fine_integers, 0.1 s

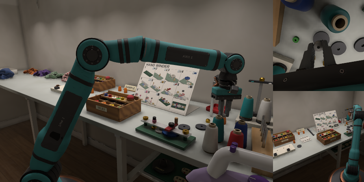R 788 -372 905, 0 0 -100, -89 45 0, 18. Base. Camera 62 -814 1220, 51 82 -26, 85 -53 -1
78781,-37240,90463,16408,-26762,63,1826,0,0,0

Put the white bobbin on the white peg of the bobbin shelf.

75970,-31081,93297,17625,-25978,48,24,1,-19,-2
